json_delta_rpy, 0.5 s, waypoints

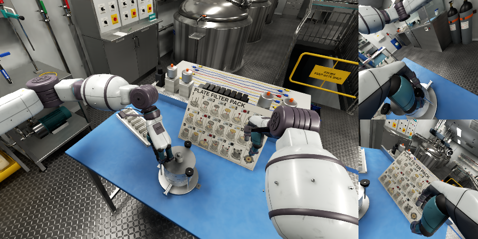R 756 -511 251, 0 -1 -100, 94 35 0, 47, tips 22 24 153, 30 91 154, 6 92 155. L 595 -203 159, 0 0 -100, 40 92 0, 21, tips 21 -36 153, 30 -79 155, 5 -76 153. Base. Camera 243 -471 773, 65 34 -68, 48 -88 2

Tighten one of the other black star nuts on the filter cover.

{"right": {"position": {"x": 0.1, "y": -0.1, "z": -0.1}, "thumb": {"thumb_x": -0.2, "thumb_y": -0.3, "thumb_z": 0.0}, "index": {"index_x": 0.0, "index_y": 0.1, "index_z": 0.0}, "middle": {"middle_x": -0.2, "middle_y": 0.3, "middle_z": -0.6}}, "left": {"position": {"x": 0.2, "y": 0.6, "z": 0.2}, "rotation": {"roll": 0.3, "pitch": 0.2, "yaw": -22.4}, "grip": 0.06, "thumb": {"thumb_x": 3.1, "thumb_y": -27.6, "thumb_z": -9.1}, "index": {"index_x": -1.0, "index_y": 19.4, "index_z": -5.8}, "middle": {"middle_x": 0.5, "middle_y": 5.6, "middle_z": -2.2}}, "base": {"forward": -0.1, "left": -0.1, "turn_left": 0.0}}
